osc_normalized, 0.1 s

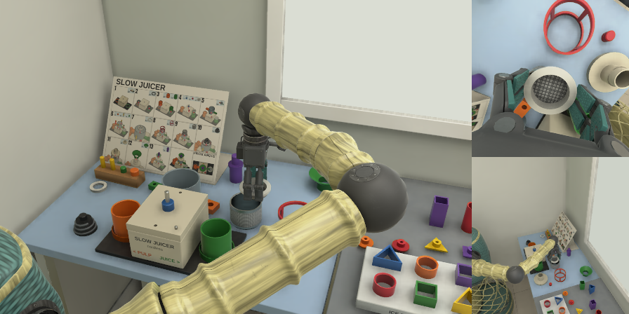R 775 -274 139, 1 0 -100, -99 -17 0, 84. Base. Camera -293 -594 926, 80 28 -53, 32 -95 -1

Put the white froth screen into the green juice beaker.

[-0.132, 0.060, 0.017, 0.000, 0.000, 0.000, -0.40, 0.000, 0.000, 0.000]
